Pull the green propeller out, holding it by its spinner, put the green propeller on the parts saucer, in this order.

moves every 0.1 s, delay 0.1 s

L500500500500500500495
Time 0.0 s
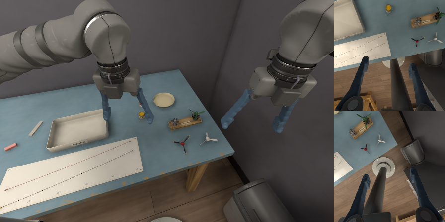C547 R555583309500600500599500490124e632536280 L468590322500600500600500490124e388546315

L506502503501500500500
L515506508503500500489
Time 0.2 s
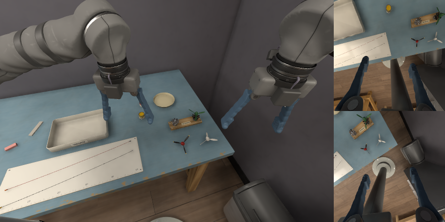C547 R555583309500600500599500490124e632536280 L469590323500600500600500490124e388546315

L530512516506501499500
L544518523510501499485
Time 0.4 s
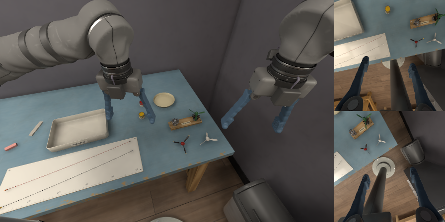C547 R555583309500600500599500490124e632536280 L472592325500600502600500490113e391546317

L554523529512501498500
L560526531513502498495e551513524
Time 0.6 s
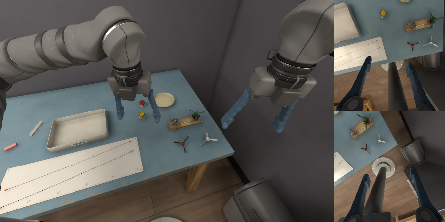C547 R555583309500600500599500490124e632536280 L482596330501600510599500490104e398547321

L561527533514502498500e552515522
L561528534514502497495
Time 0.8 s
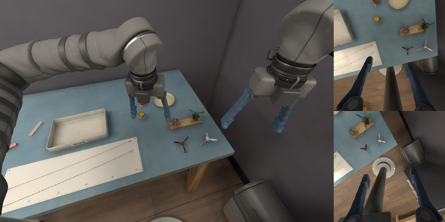C547 R555583309500600500599500490124e632536280 L489599334501599515599500489103e406549325

L560530535514502497500
L559531536514501497495
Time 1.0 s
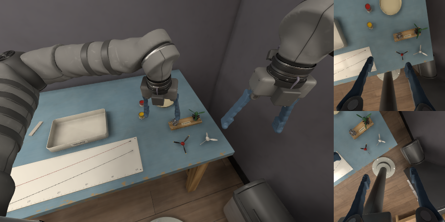C547 R555583309500600500599500490124e632536280 L500605341503597523599500488094e414551327

L558533537515502497500e549507510
L557534538515501497494e548503508
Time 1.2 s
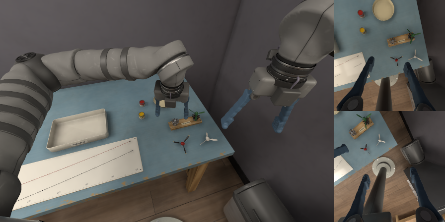C547 R555583309500600500599500490124e632536280 L510610346504595530599500487088e422553329

L554535539515502497500e547496506
L552537540515502497495e547494504
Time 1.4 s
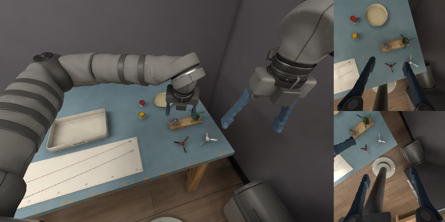C547 R555583309500600500599500490124e632536280 L518616352505593537599500487083e430553330

L548540541514502498500e546497502
L544543542514502497500e546499500
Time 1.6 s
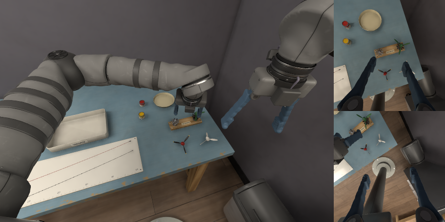C547 R555583309500600500599500490124e632536280 L524620357506590542599500486082e437552331

L537544542514502497500e542501498
L530544540513502497500e538502497
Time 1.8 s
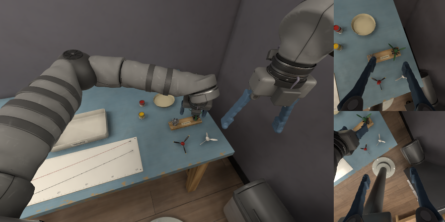C547 R555583309500600500599500490124e632536280 L530627364507587548599500485082e445552331

L521538533511502498500e529506497
L513530526508501498500e519510498
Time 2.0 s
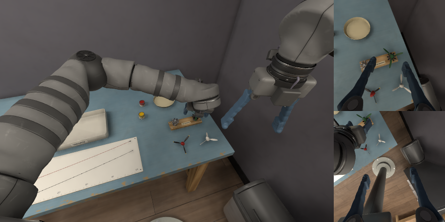C547 R555583309500600500599500490124e632536280 L534634369508584554599501485082e450552330

L507520517506501498500
L503512511
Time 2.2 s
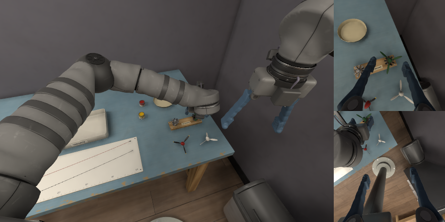C547 R555583309500600500599500490124e632536280 L536638373509582557599500484082e452554330

hold
hold
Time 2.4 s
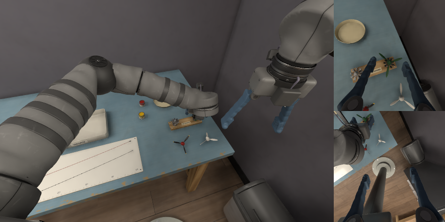C547 R555583309500600500599500490124e632536280 L536639374510581558599500484082e453555330

hold
hold
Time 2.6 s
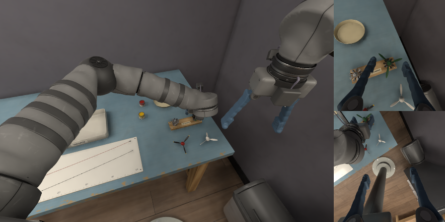C547 R555583309500600500599500490124e632536280 L536639374510581558599500484082e453555330

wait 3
L500504502500500500476
L501507505500500500460
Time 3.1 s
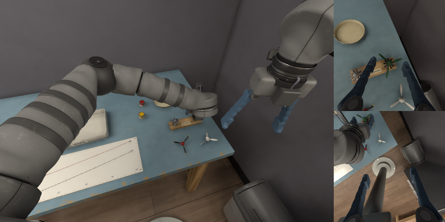C547 R555583309500600500599500490124e632536280 L536640374510581558599500484082e453555330

L501509506500500500460
L502508505500500500460
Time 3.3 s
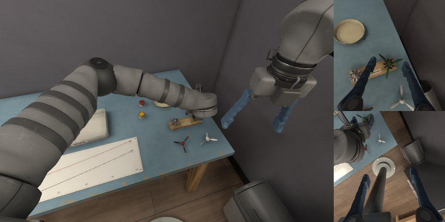C547 R555583309500600500599500490124e632536280 L536641375510581558599500484081e453557330

L501505504
L501503502500500500477
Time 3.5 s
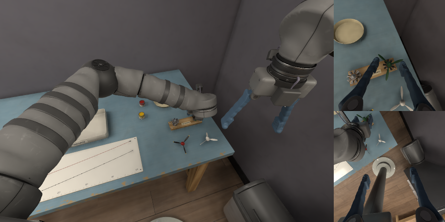C547 R555583309500600500599500490124e632536280 L536642376510581558599500484042e453557329

L500501501
L500500500500500500488
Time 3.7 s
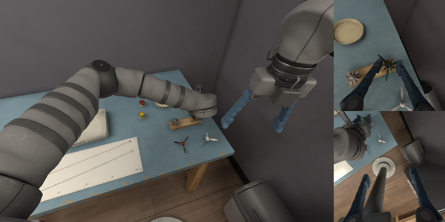C547 R555583309500600500599500490124e632536280 L537642376510581558599500484040e454558329

L500500500
L500500501500500500471
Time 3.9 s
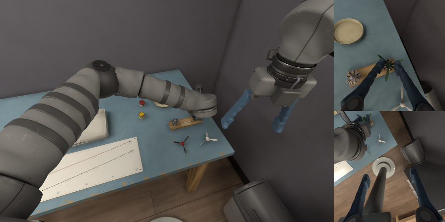C547 R555583309500600500599500490124e632536280 L537642376510581558599500484024e454558329

hold
hold
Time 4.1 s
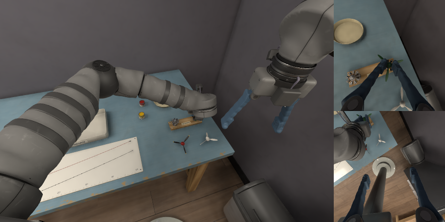C547 R555583309500600500599500490124e632536280 L537642376510581558599500484015e454558329

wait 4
L500498500
L500497500
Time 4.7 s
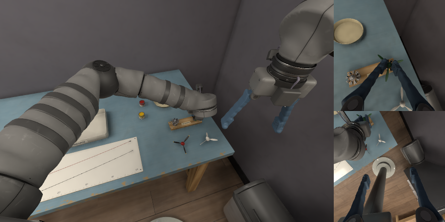C547 R555583309500600500599500490124e632536280 L537642376510581558599500484015e454558329

L500496500
L500495500
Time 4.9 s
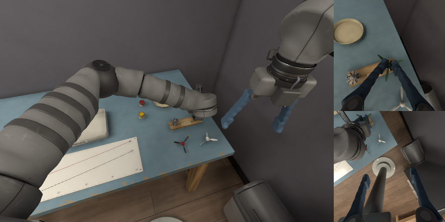C547 R555583309500600500599500490124e632536280 L537642376510581558599500484015e454557329

L500495500
L500494500
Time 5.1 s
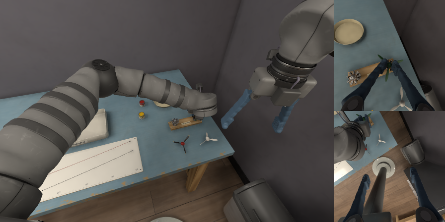C547 R555583309500600500599500490124e632536280 L537641376510581558599500484015e453557329

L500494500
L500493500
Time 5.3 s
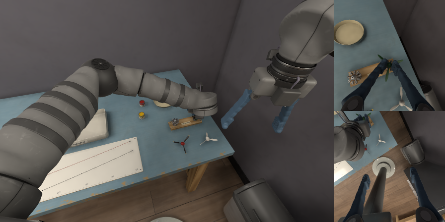C547 R555583309500600500599500490124e632536280 L537640376510581558599500484015e453556330

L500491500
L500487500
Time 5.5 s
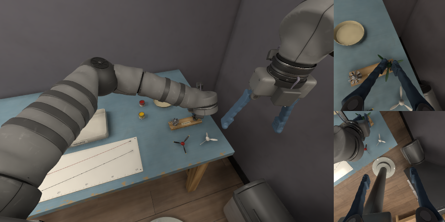C547 R555583309500600500599500490124e632536280 L537638376510581558599500484016e453555330

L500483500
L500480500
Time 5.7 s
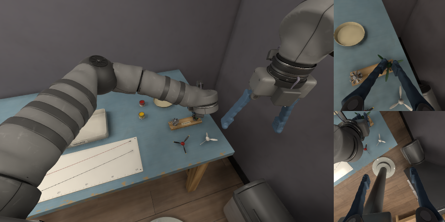C547 R555583309500600500599500490124e632536280 L537636376510581558599500484016e453554330

L500480500
L500486500
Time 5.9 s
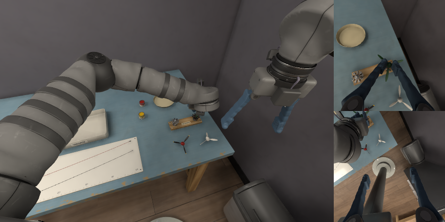C547 R555583309500600500599500490124e632536280 L537633376510581558599500484015e452551330

L500492499
hold
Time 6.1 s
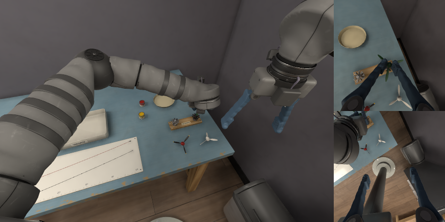C547 R555583309500600500599500490124e632536280 L536631376510581558599500484015e452550330

hold
hold
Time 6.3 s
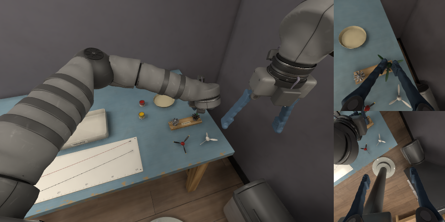C547 R555583309500600500599500490124e632536280 L536631376510581558599500484015e452550330

hold
L492499507499500500500
L483497515498500501500
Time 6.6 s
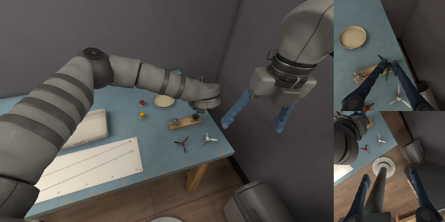C547 R555583309500600500599500490124e632536280 L536631376510581558599500484015e452550330

L470497527497500501500
L459498535496500501500
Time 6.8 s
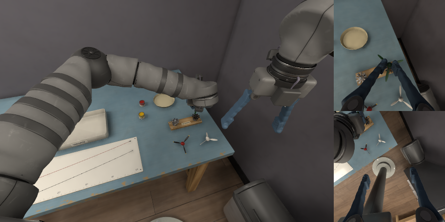C547 R555583309500600500599500490124e632536280 L531630381509582556599500484015e449549330

L452500540495500501500e461505502
L449502543494500501500
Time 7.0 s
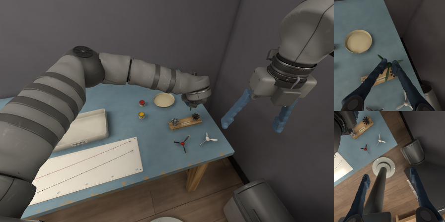C547 R555583309500600500599500490124e632536280 L525630386509583555599500484015e443549331

L448506543494500501500
L448510544495500501500
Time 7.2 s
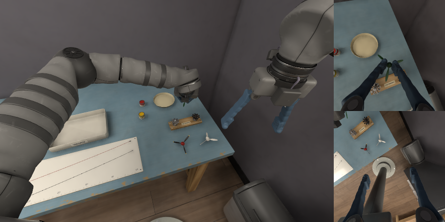C547 R555583309500600500599500490124e632536280 L517631392508585552599500484015e437551331

L448514543495500501500
L450519542495500501500
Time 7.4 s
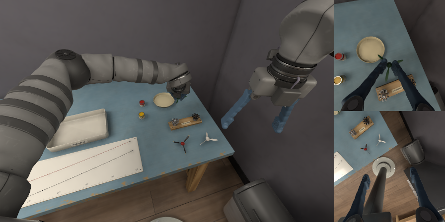C547 R555583309500600500599500490124e632536280 L509633399508587549599500484015e433552331

L454526539495500501500
L459530534496500501500
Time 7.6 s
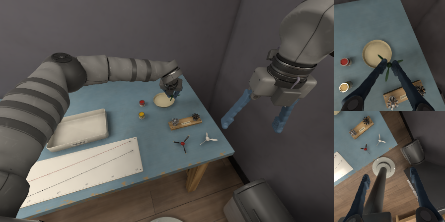C547 R555583309500600500599500490124e632536280 L502636405507588547599500483015e431555330

L469531525497500501500
L480526516498500501500
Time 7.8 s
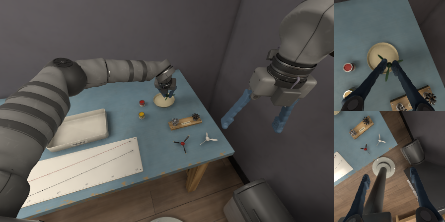C547 R555583309500600500599500490124e632536280 L496641410507589544599501483015e430559330

L490518508
hold
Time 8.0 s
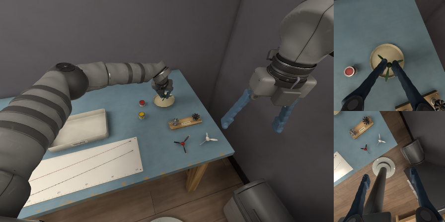C547 R556583309500600500599500490124e632536280 L494645412507590544599501483015e431561330

L498504501500500500500
hold
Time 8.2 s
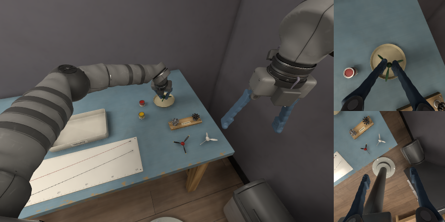C547 R555583309500600500599500490124e632536280 L494646412507590544599501483015e431562330

hold
hold
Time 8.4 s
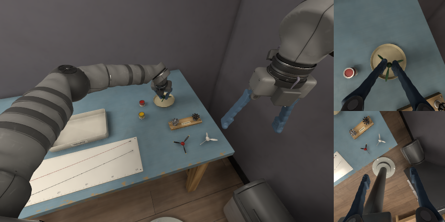C547 R555583309500600500599500490124e632536280 L493646412507590544599501483015e431562330

L500506500
L500512500
L500516500
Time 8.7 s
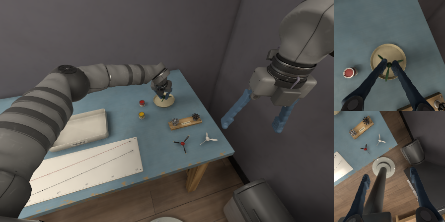C547 R555583309500600500599500490124e632536280 L493647412507590544599501483015e431562330

L500515500
L500511500
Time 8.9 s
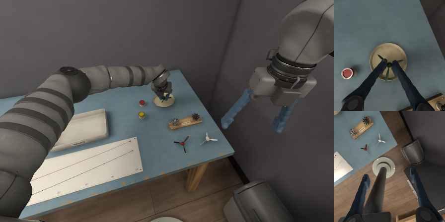C547 R555583309500600500599500490124e632536280 L493649412507590543599501483015e432564330

L501507500500500500535
hold
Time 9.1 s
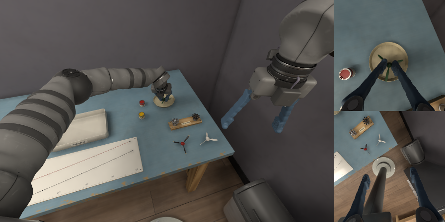C547 R555583309500600500599500490124e632536280 L493651412507590543599501483015e432565330

hold
L500500500
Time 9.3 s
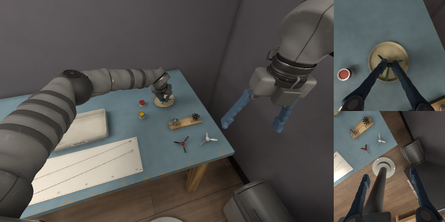C547 R555583309500600500599500490124e632536280 L494651412507590543599501483015e432565330

hold
hold
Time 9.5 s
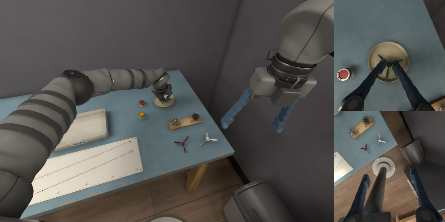C547 R555583309500600500599500490124e632536280 L494652412507590543599501483044e432565330

hold
hold
